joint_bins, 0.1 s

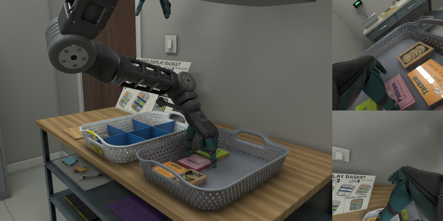R joints 122 12 -129 77 -59 104 -7, 542 -148 463, 9 2 -100, -54 -84 -7, 96, tips 15 -12 123, 21 106 124, 4 106 125, -13 107 122. L joints 39 19 -105 98 73 -74 -96, 119 14 31, 0 1 -100, 100 0 0, 59, tips 15 4 125, 15 -97 125, 6 -43 74, -10 -40 66. Torso joints 590. Base. Camera -386 589 367, 73 -64 -25, -66 -75 0

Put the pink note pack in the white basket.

128 128 128 128 128 128 128 255 128 128 128 128 128 128 128 128 128 128 128 128 129 128 129 127 129 127 126 154 128 128 128 128 128 128 128 128 128 128 128 128 128 128 128 128
